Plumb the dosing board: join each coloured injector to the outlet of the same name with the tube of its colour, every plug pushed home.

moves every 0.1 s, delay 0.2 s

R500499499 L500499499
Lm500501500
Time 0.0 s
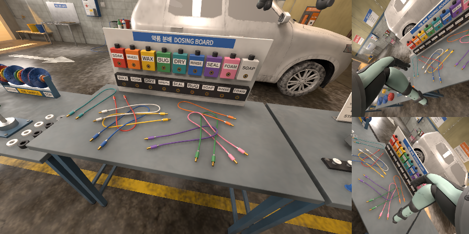C539 R542500309500600500484500599081t513490603i518589604m503590605e603497261 L436497300500600500516500401081t513510603i518411604m503410605e397500239 E490527

Li498500500m500516499
R500498498 L500498498i497500500m500537488
Li496500500m501547468
Li497500500m502535463
Lm501515474
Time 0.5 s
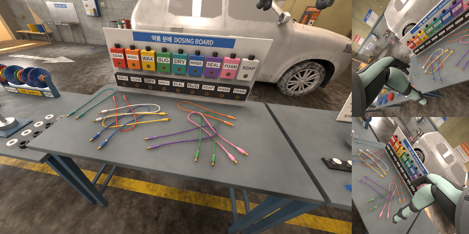C539 R542500308500600500484500599081t513490603i518589604m503590605e603497261 L436497300500600500516500401078t513510603i516411604m503429603e397500239 E490527

Lm501504489
Lm500501494
hold
Rm500499500 Lm500500497
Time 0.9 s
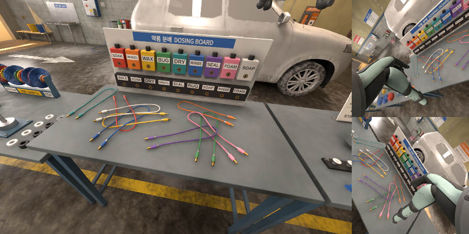C539 R542500308500600500484500599081t513490603i518589604m503590605e603497261 L436497300500600500516500401061t513511603i513411604m505463567e397500239 E490527

Ri498500500m500484499
Ri496500500m500463488
Ri496500500m501453468
Ri497500500m502465463
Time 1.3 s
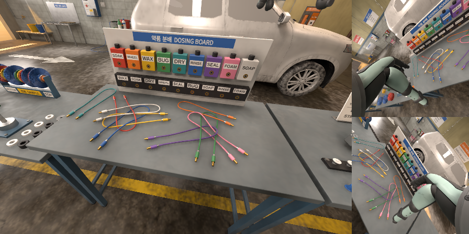C539 R542500308500600500484500599081t513490603i517589604m503585605e603497261 L436497300500600500516500401061t513511603i513411604m505464563e397500239 E490527

Rm501485473
hold
Rm500499495
Rm500500496
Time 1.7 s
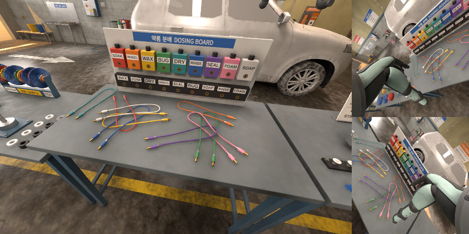C539 R542500308500600500484500599061t513490603i513589604m505537567e603497261 L436497300500600500516500401061t513511603i513411604m505464563e397500239 E490527

R501495498 L501494497e501495497
R501486496501500500500e500489498 L501486495501500500500e503484490
R501478494e499481497 L501478495e504475486
R501475495e498478498 L501475495e505472489
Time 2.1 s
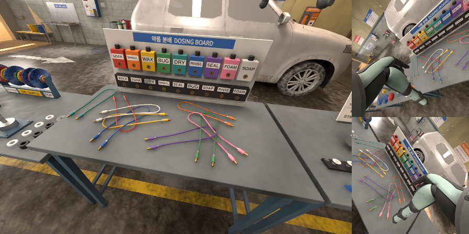C539 R542500309500600500484500599061t513489603i513589604m505537562e603497261 L436496300500600500516500401061t513511603i513411604m505464563e397500239 E490527

R500477499e498478499 L500476498e505474493
R500483502e499481500 L499483502e503478496
R499491505e501487502 L499492505e500485498
R499498504499500500500 L500499504499500500500
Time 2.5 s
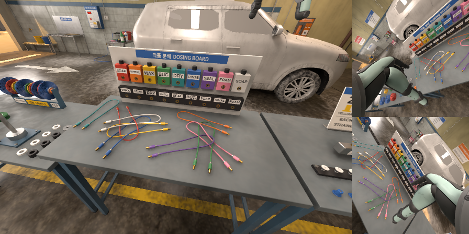C536 R541500314500600501483499599061t513489603i513589604m505537562e601498266 L436497305500600501517501401061t513511603i513411604m505464563e398499239 E490527

hold
L500499499
R500497498
hold
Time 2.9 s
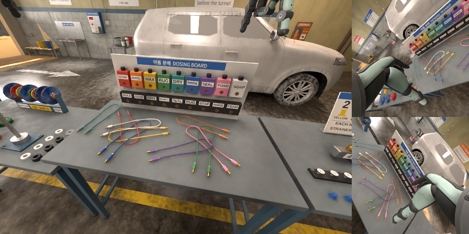C535 R540504318500600499483501599061t513489603i513589604m505537562e601500269 L435501309500600499517499401061t513511603i513411604m505464563e398500241 E490527

hold
R498500498500499501500
R493503498498496503500
R487505497497494504500
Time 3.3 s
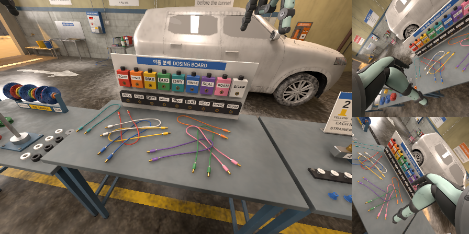C535 R540504318500600500483500599061t513489603i513589604m505537562e601500269 L435501309500600500517500401061t513511603i513411604m505464563e398500241 E490527

R482508495495492506500
R477510492493489510500e500507509
R473511489491487513500
R469510485488486516500
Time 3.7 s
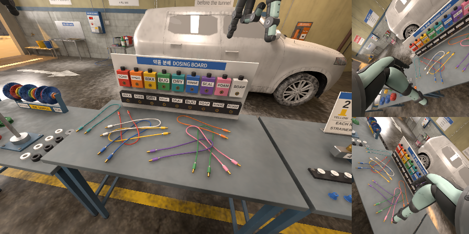C535 R533507316492599493473505596061t513489603i513589604m505537562e601502272 L435501309500600500517500401061t513511603i513411604m505464563e398500241 E490527

R466508481486485519500
R465504477483485523500e503517515
R466497473479486527500
R469488470475488531500
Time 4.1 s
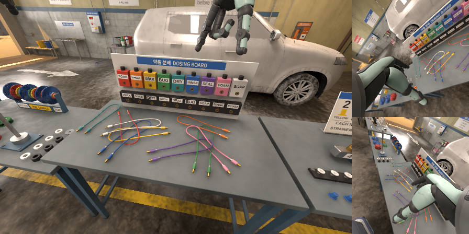C535 R518512309472592471450512586061t513489603i513589604m505537562e601507277 L435501309500600500517500401061t513511603i513411604m505464563e398500241 E490527

R474479470470489533500
R482469474465491534500
R491459482460495535500
R502452497454499536500
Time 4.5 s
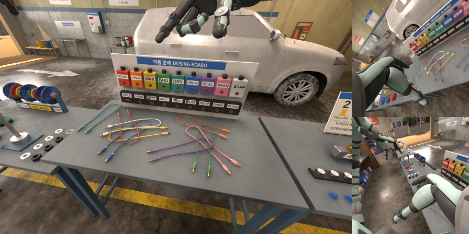C535 R504505296446553434430515570061t513489603i513589604m505537562e603516284 L435501309500600500517500401061t513511603i513411604m505464563e398500241 E490527

R513450517448503536500
R524455539443505534500
R533466557438506532500
R541483571435507529500
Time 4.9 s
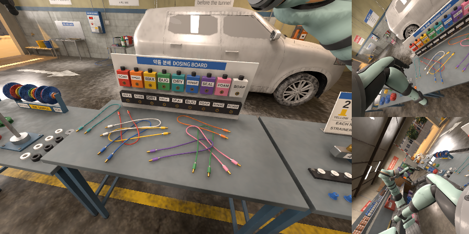C535 R505485296438479425422519559061t513489603i513589604m505537562e607530289 L435501309500600500517500401061t513511603i513411604m505464563e398500241 E490527

R546505578433507525500
R547529578433507522500
R546550571434506520500e515534489
R543568559435505517500e513534488
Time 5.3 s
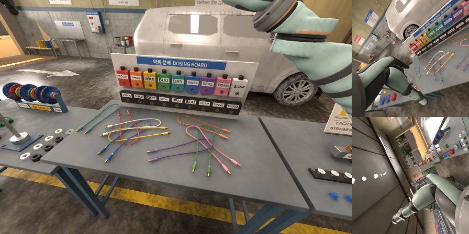C535 R525477332462407501415536538061t513489603i513589604m505537562e613546288 L435501309500600500517500401061t513511603i513411604m505464563e398500241 E490527

R537580544437504513500e513532486
R531586526441503511500e512528484
R526587508445502508500e512524482
R525582494449501505500e511520481
